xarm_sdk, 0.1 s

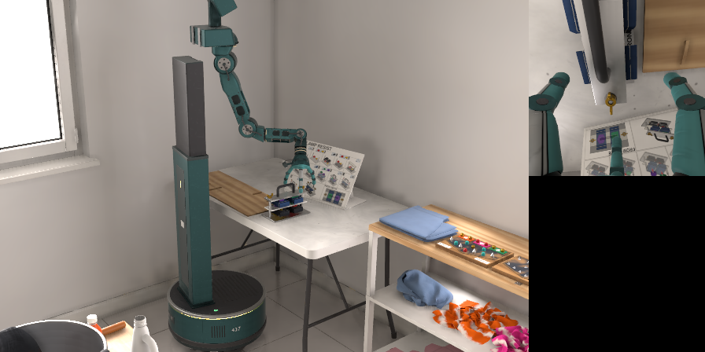R 370 -243 137, 0 1 -100, 43 90 1, 148, tips 0 -84 153, 73 42 153, -73 42 153. Base. Camera -1181 -3129 1288, 40 86 -32, 90 -43 0
arm.set_servo_cartesian([369.8, -242.8, 137.3, 179.7, -0.3, 154.4])
arm.set_gripper_position(850)
arm.move_thumb(0.0, -84.3, 152.7)
arm.move_index(73.0, 42.2, 152.7)
arm.move_middle(-72.7, 42.0, 152.6)
base.move(0.0, 0.0, 0.0)

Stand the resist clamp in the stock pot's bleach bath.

arm.set_servo_cartesian([366.3, -243.4, 141.2, 179.7, -0.3, 155.9])
arm.set_gripper_position(827)
arm.move_thumb(0.0, -74.3, 152.7)
arm.move_index(69.0, 39.2, 152.7)
arm.move_middle(-67.7, 38.9, 152.6)
base.move(-0.1, 0.0, 0.0)
